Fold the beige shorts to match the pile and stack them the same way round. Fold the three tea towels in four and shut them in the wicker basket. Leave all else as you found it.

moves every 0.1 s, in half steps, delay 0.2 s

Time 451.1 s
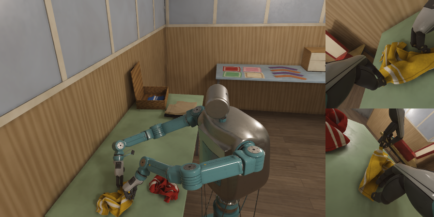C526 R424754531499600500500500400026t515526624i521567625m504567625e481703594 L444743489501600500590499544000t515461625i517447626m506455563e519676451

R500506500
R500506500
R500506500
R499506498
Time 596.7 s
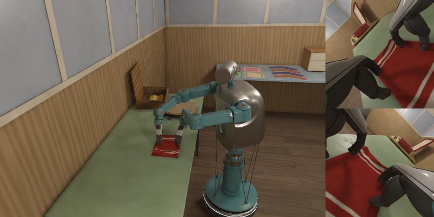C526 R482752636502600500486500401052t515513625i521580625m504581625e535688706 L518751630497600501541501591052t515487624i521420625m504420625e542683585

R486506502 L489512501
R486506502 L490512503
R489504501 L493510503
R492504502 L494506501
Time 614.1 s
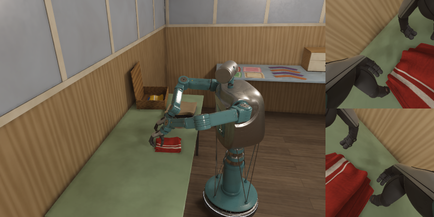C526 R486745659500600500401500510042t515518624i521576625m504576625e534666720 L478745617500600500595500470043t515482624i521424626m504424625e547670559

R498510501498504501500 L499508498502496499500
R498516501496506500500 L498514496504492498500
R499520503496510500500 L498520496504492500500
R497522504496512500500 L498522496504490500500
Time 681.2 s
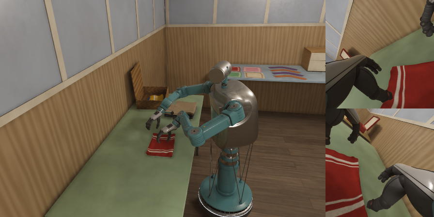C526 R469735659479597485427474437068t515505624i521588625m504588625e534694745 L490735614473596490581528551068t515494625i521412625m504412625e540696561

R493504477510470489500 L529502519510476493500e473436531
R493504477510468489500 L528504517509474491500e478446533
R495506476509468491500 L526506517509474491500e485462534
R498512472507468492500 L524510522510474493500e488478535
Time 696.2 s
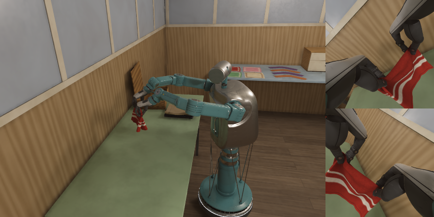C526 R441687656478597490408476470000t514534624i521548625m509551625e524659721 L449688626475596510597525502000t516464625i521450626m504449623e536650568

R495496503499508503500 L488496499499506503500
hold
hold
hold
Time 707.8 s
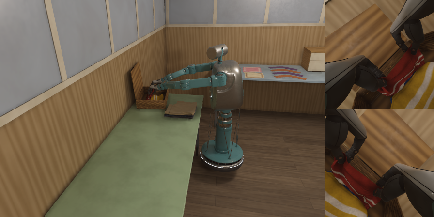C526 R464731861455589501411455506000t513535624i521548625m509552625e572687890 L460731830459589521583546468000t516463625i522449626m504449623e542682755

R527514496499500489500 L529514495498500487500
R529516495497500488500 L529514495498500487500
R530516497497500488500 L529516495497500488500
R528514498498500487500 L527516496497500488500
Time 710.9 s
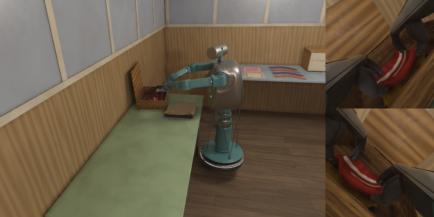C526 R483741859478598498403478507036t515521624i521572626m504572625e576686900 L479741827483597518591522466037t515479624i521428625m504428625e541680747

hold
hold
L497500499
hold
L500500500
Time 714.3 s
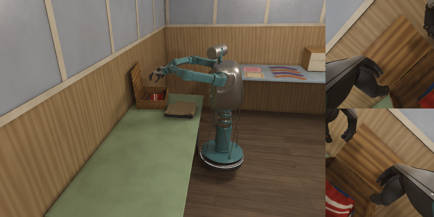C526 R483693862460592504409460509036t515521624i521572626m504572625e579665907 L468688813456589510588545483037t515479624i521428625m504428625e543655738

R498490501 L496488497
L499496498
hold
L500500500
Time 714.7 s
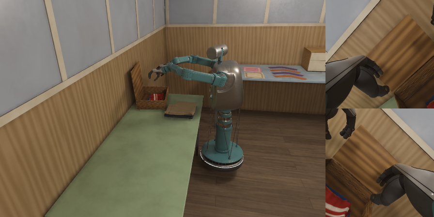C526 R483689862458591505410458509036t515521624i521572626m504572625e580664907 L467684812454588508587547485037t515479624i521428625m504428625e544653738

B500501499
B501504489
B503508472
B506512456
B507514449
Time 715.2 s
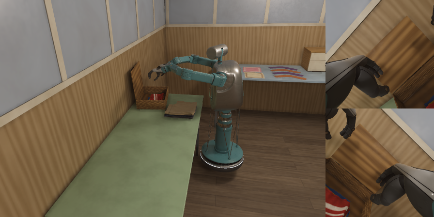C526 R484689865459591506410458511036t515521624i521572626m504572625e581664907 L466684815454588510587547483037t515479624i521428625m504428625e543653739

B506514452
B504511463
B502505481
hold
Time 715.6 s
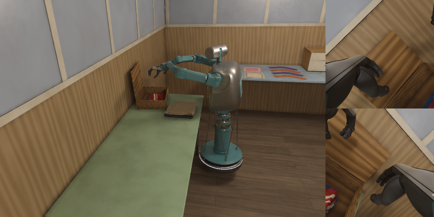C526 R491689884460591511413458525036t515521624i521572626m504572625e592664911 L466684837456588516583547470037t515479624i521428625m504428625e531653750

hold
hold
hold
hold
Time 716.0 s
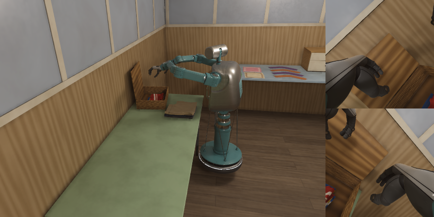C526 R492689886460591512413458526036t515521624i521572626m504572625e595664912 L466684839456588517583547469037t515479624i521428625m504428625e528653753

R503494492499498498500t500501500i500499500m500499500 L489492490501498502500t500501500i500498500m500498500
R506486484498496496500t500503500i500497500 L478482477502496504500t500505500i500494500m500494500
R508476474499496494500t501507499i500494499m500498500 L466472465501492506500
R509470469498494492500t500501500i500500499m500499500 L456466459502490508500
R511468468497494490500t500498500i500502500 L451462453503490510500
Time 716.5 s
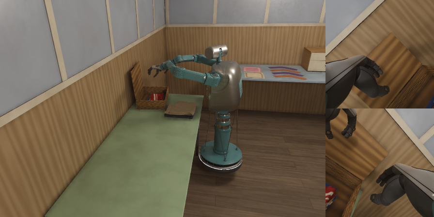C526 R493688884461591511412459525034t515522624i521571626m504572625e595663912 L464682837455588517583548470040t515480624i521426626m504426625e528653751

R513468467497494488500m500501500 L450460451503490510500e503490479
R512468465497492490500 L450460451503490510500e503488483
R512468465497492490500 L451462453503490510500e502492486
R512468465497492490500 L452462454503490510500e501496488
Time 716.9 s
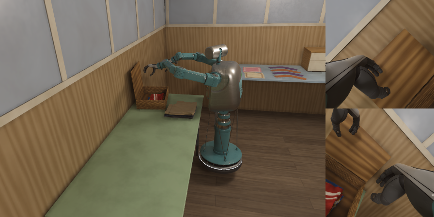C526 R495681877467594508409466522033t515523624i521571625m504571625e594658909 L454674827448584514581554477047t515484624i521422626m504422625e529651747

R510468466497494490500 L451460453503490510500
R510468466497494490500 L450462451503490510500
R510470466497494490500 L452464454502490508500
R509476473498494492500 L460470464502492508500
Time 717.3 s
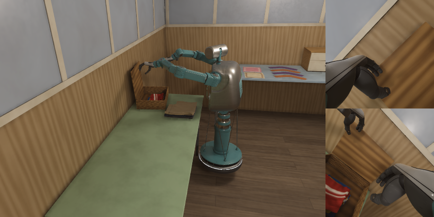C526 R498675870474596505405473517035t515522624i521572625m504572625e592653905 L443665817442580512579560484047t515484624i521422626m504422625e529650745

R507482481499496494500 L473478475501494506500
R504490489 L484488485
R500496496500498500500
hold
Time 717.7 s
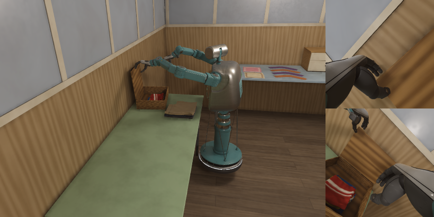C526 R500670864479598503403479514035t515522624i521572625m504572625e590650901 L435660809437577510576564489047t515484624i521422626m504422625e529650745

hold
hold
L496502500
L491502500
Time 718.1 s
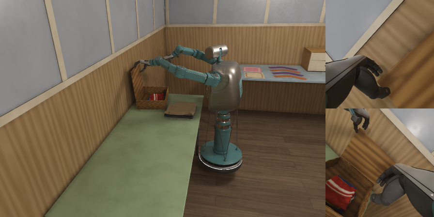C526 R501669863479598503403479513035t515522624i521572625m504572625e590649901 L434658808437577509576564489047t515484624i521422626m504422625e529650745

L488502503
L487502502
L489502501
L489502501501498502500
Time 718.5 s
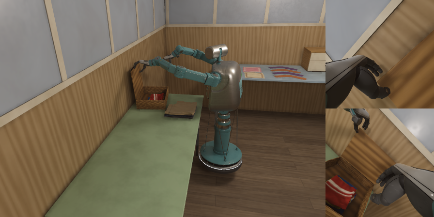C526 R501669863479598503403479513035t515522624i521572625m504572625e590649901 L432659808437577509576564489047t515484624i521422626m504422625e529650746

L489502501
L487502502500500500500
L487500502
L490502503
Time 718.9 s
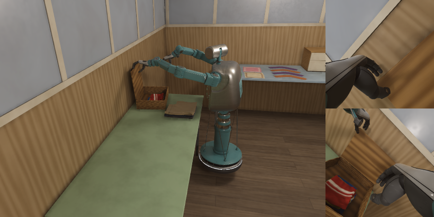C526 R501669864479598503403479513035t515522624i521572625m504572625e590649901 L430659808436576509576565490047t515484624i521422626m504422625e529651749

L489502501
L489502501
L489502501
L487502502
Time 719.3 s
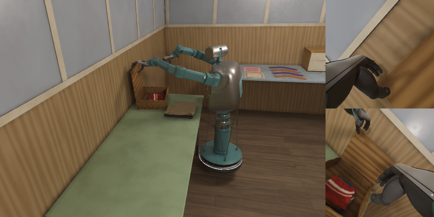C526 R501669864479598503403479513035t515522624i521572625m504572625e590649901 L427660808436577509576564490047t515484624i521422626m504422625e529652752

L487502502
L487500502
L489500501
L489504501
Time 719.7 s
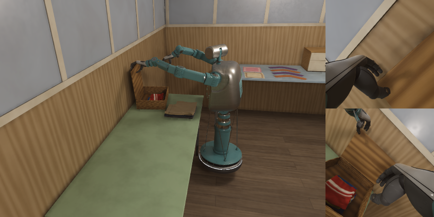C526 R501669863479598503403479513035t515522624i521572625m504572625e590649901 L425660809436577509576564490047t515484624i521422626m504422625e529653755

L489506501
L491506500
L491506500
L491506500
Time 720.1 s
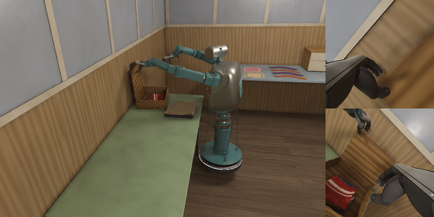C526 R501669863479598503403479513035t515522624i521572625m504572625e590649901 L422661809436577509576564490047t515484624i521422626m504422625e529653759

L490508503
L492508502
L496510502
L499510498
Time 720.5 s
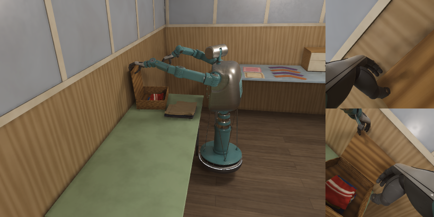C526 R501669863479598503403479513035t515522624i521572625m504572625e590649901 L421662809436577509576564490047t515484624i521422626m504422625e529655762

L499512498
L500512500
L500512500
L502510499
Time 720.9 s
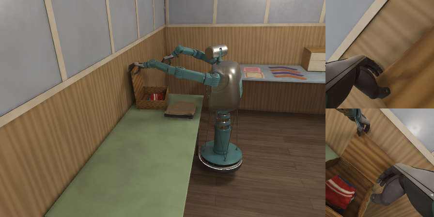C526 R501669863479598503403479513035t515522624i521572625m504572625e590649901 L420664809436576509576564490047t515484624i521422626m504422625e529656762

L502512499
L500512500
L500512500
L502512499e498496492
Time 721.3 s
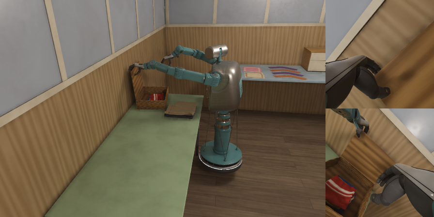C526 R501669863479598503403479513035t515522624i521572625m504572625e590649901 L420666809436576509576564490047t515484624i521422626m504422625e528657760

L502510499
hold
hold
hold
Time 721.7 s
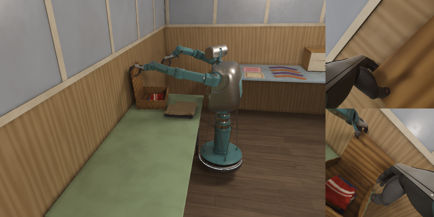C526 R501669864479598503403479513035t515522624i521572625m504572625e590650901 L420669809436576508576564490047t515484624i521422626m504422625e528657759

L508500498
R500502500500502500500 L519500498501500502500
L531500494
L539502493500500504500
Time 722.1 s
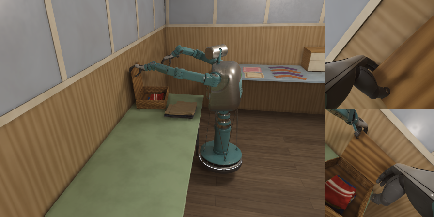C526 R501669864479598503403479513035t515522624i521572625m504572625e590649901 L422669809436576509576565490048t515484624i521422625m504422625e528657758

L543504493
L544504494502500504500
L544504494502500504500
L543506493
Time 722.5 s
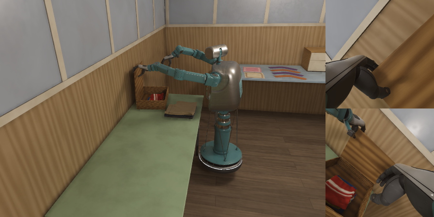C526 R501669863479598503403479514035t515522624i521572625m504572625e590650901 L430669808434574509574567490048t515484624i521421625m504422625e528655747

L543506493499500503500e504494467
L544506494500500504500e506496466
L542508495e507498468
L541512494502500504500e506500471
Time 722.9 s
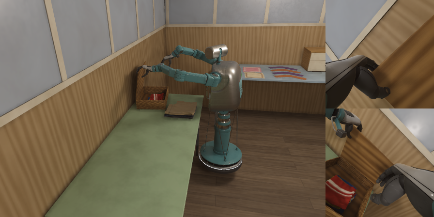C526 R501669863479598503403479514035t515522624i521572625m504572625e590649901 L439670806432572509572569490048t515484624i521421625m504422625e529655738

R499498498 L541512494502500504500e505504473
R500500496 L541516494500500504500e504506476
R497500493 L539518494500500504500e503510479
R495500489 L539516494500500504500e503512479
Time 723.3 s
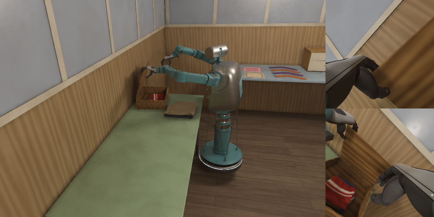C526 R501669863479598503403479514035t515522624i521572625m504572625e590649901 L448673805429570510569571491048t515484624i521422625m504422625e530655731

R492500484 L539518494500500504500e503508483
R490500478499500498500 L539522494501500506500
R487500473 L538522495501500506500
R486500471501500497500 L535524494501500506500
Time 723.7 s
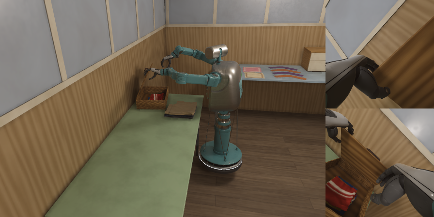C526 R500669861479598503403479514035t515522624i521572625m504572625e589649899 L456676804427568510567574491048t515484624i521422625m504422625e530657727

R485500469501500497500 L535526494501500506500
R484500466 L535528494501500506500
R483500464499500498500e487490464 L534530497501500506500
R484500466 L533530495502500508500
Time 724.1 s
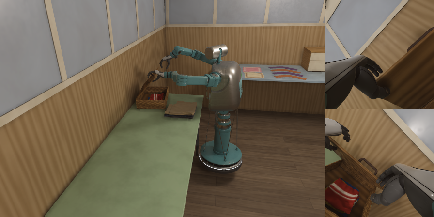C526 R496669854482598503403481514035t515522624i521572625m504572625e585648893 L465681803423563511563578492048t515485624i521422625m504422625e531661724

R484500468499500498500 L533530495502500508500e499514498
R485502469 L531530496502500508500e498512501
R486500471 L530532497502500508500
R488500475501500497500 L529536495500500509500
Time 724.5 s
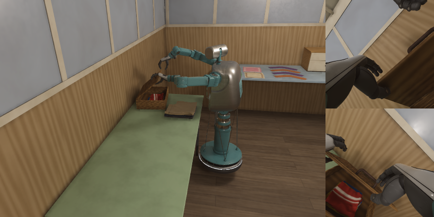C526 R493669847483599502402483514035t515522624i521572625m504572625e582647885 L472688802419558511558581492048t515485624i521422625m504422625e531664723

R490500480 L527536496500500509500
R493500486e501492484 L525534497502500508500t500500501
R496500491e502490490 L521528499502500508500
R497500495e504488494 L515520499
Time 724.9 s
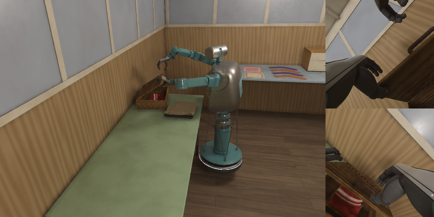C526 R491669842485599503402484514035t515522624i521572625m504572625e580647878 L478695801416553512552585493048t515485624i521422625m504422625e530669723

R498500496 L508512498
hold
hold
Lt500499499
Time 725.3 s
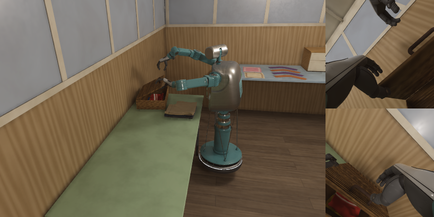C526 R490669841485599503402484514035t515522624i521572625m504572625e580645876 L480698801414550512550587493049t515485625i521422625m504422625e530672724

R500502500
R496510502499500498500 L500500500501500502500
R490520503498500496500
R485534501499500494500 Lt500498500
R480542501499498494500
R479546501498498492500
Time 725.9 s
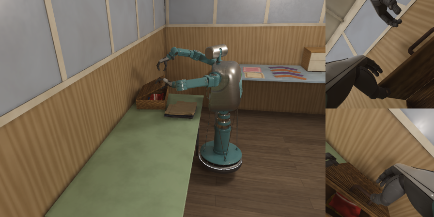C526 R489671841486599502402486514035t515522624i521572625m504572625e580646875 L480698801414550512549587494049t515485624i521422625m504422625e530672724

R479548503498500492500
R481548502499500494500
R483548502499500494500
R487550502
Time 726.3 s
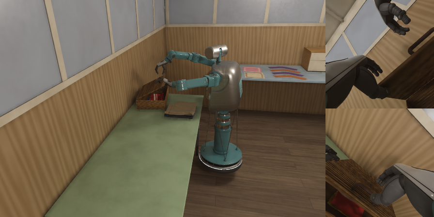C526 R485681841492600501401492513035t515522624i521572625m504572625e577651870 L480699801414550512549587494049t515485624i521422625m504422625e530672724

R492548502
R496540502
R500530500 Lt499498500
R500514500
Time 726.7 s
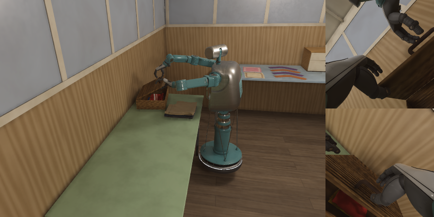C526 R483690841495600500401495513035t515522624i521572625m504572625e575657868 L480698801414550512549587494049t515485624i521422625m504422625e530672724

hold
R500500500 Lt500498500
hold
Rt500503500i500497500m500498500
Rt500505500i500495500m500495500
Ri500495500
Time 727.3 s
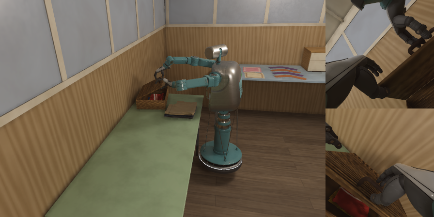C526 R482695842494600500401494513035t515522624i521572625m504572625e575659869 L480698801414550512549587494048t515485624i521422625m504422625e530672724

Rt500504500i500495500m500495500
Rt500504500i500495500m500495500
Ri500495500m500495500
Rt500503500i500494500m500495500
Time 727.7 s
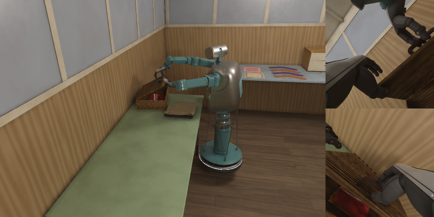C526 R482695842494600500401494514024t515527624i521566626m504566625e575659869 L480698801414550512549587494048t515485624i521422625m504422625e530672724

Rt500503500i500494500m500495500
Rt500504500i500494500m500495500 Lt501499500
Rt500504500m500495500
Rt500504500i500500499m500500499
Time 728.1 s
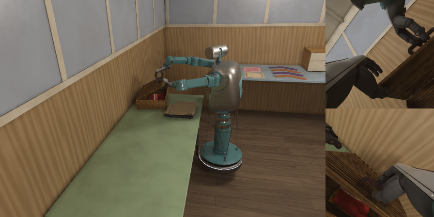C526 R482695842494600500401494514014t515531624i521560626m504560625e575659869 L480698801414550512549587494048t515485624i521422625m504422625e530672724

Rt500504500m500501499
Rt500504500 Lt500498500
Rt500504500
Rt500504500
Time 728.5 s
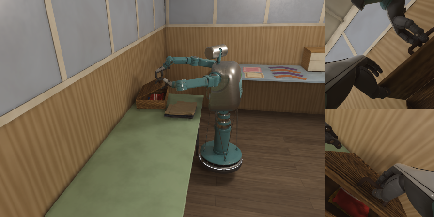C526 R482695842495600500401495513010t516535624i521559625m504560625e575659869 L480698801414550512549587494049t515485624i521422625m504422625e530672724

Rt500504500i499500500
Rt500504498i500497499m500498499
Rt501509497i499493498m500496499
Rt501514494i500489496m500494498
R500500500t501513495
Lt499500500
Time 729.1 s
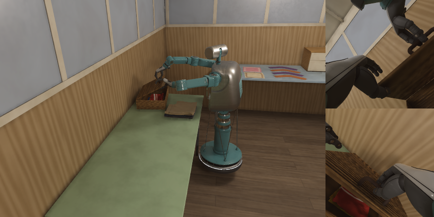C526 R482695842495600500401494513005t516539624i521559625m504560625e575659869 L480698801414550512549587494048t515484624i521422625m504422625e530672724

Ri499491497 Lt500501500
Rt500507498
Lt500501500
Ri499491497m500497499 L500500491
L499500479
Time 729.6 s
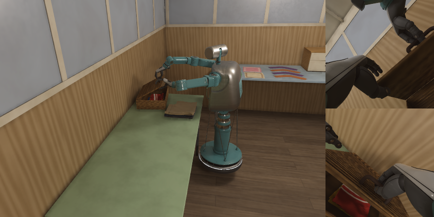C526 R482696842495600500401495514000t516545622i521557624m504557624e575659869 L480698801414550512549587494048t515484624i521422625m504422625e530672724

Rt501507497i500490497 L497502466
Rt501508497 L495502458
L495504453e519496460
Rm500497499 L495502453e520494459
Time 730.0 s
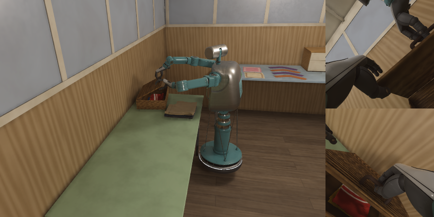C526 R482696842495600500401495514000t515545622i521556625m504556624e575659869 L480699796414550512549587494048t515484624i521422625m504422625e531672720

R502498499 L497498453498500496500e524492457
R504500498 L498496454497500495500
R506502499501500502500 L500492453498500492500
R506506499500500504500 L503490454499500489500
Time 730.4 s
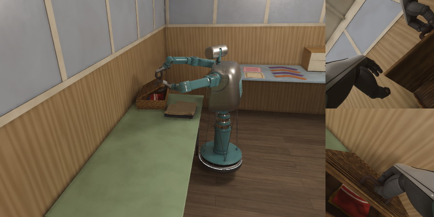C526 R482696842495600500401495514000t516545622i522556625m504555624e575659869 L479699786415551512551586493048t515484624i521422625m504422625e536671711

R508512498502500508500e508498531 L503486456498500487500
R514518498503500512500i499491496 L503480461498500486500
R521528499503500516500 L504476467497498484500
R527538496502500519500 L507476472498500481500
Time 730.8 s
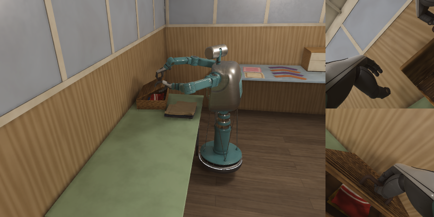C526 R484698841490599501401490514000t515545622i522555624m504554623e576659873 L479697776419558511557581492048t515484624i521422625m504422625e543670700

R527540496501498520500t501510497 L508474474498500481500
R525540497503498521500m501500500 L508474474496500482500
R522544496503500521500t501509496 L507474477496500482500
R521544497503500521500t501509496i499490497m500499500 L505474478498500483500
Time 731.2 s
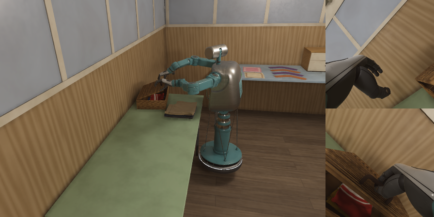C526 R488706841476597503404476513000t515546622i522555624m504554623e578662884 L481692770428568510568573491048t515484624i521422625m504422625e550668693

R519544498503500521500e509526523 L506474475498500481500
R518544496502500519500i498491497e505528515 L505476473498500481500
R514536498501500515500m500498499e503528510 L505478478498500486500
R510526497502500513500 L506484484497500488500
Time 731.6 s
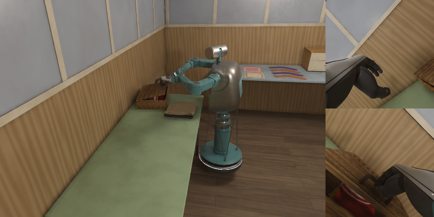C526 R492715841462592505409461512000t515546622i522555625m504554624e580668890 L483687765438578508577563489048t515484624i521422625m504422625e555667689

R506512499t502509496 L503490492
L501496497
hold
hold
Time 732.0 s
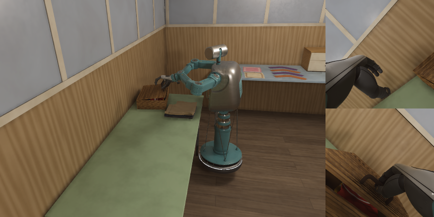C526 R493720840455589506412454512000t515546622i520555625m504554624e580673892 L484684762443582507581557488048t515484624i521422625m504422625e558666687

R500500500
R500502500
R500504500
R500506500501500502500
R500508500
R500508500
